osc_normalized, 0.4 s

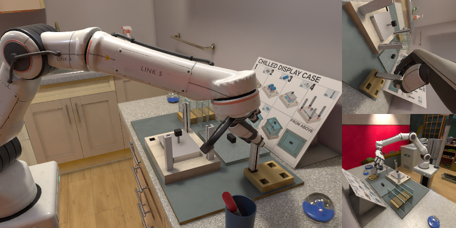R 748 -229 1055, 67 -1 -74, 2 100 0, 17, tips 21 46 177, 34 83 178, 9 84 178, -14 57 94, -30 55 85. Base. Camera 333 -742 1430, 29 86 -42, 94 -35 -6

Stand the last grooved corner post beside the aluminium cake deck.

[0.000, 0.002, 0.069, 0.000, 0.000, 0.000, 1.00, 0.023, 0.214, -0.085, -0.019, -0.096, -0.037, -0.006, -0.078, -0.047, 0.001, -0.001, -0.029, 0.005, 0.002, -0.032, 0.000, 0.000, 0.000]
